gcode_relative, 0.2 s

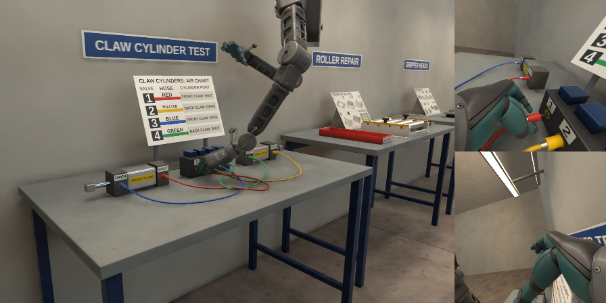R 300 118 520, -34 85 -41, 60 53 60, 96, tips 15 -12 123, 21 106 124, 4 106 125, -13 107 122. L 329 548 40, 58 -37 -72, -54 -84 0, 12, tips 15 -27 124, 15 -66 125, 7 -43 72, -10 -41 63. Base. Camera -113 1824 413, 25 -94 -21, -97 -26 1

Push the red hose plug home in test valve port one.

T2 G91 G1 X0.0 Y0.0 Z0.0 A0.0 B0.0 C0.0 S21.2
T2 M100 (thumb) 0.8 2.1 0.3
T2 M100 (index) 0.3 0.9 -0.1
T2 M100 (ring) 0.0 0.5 1.8
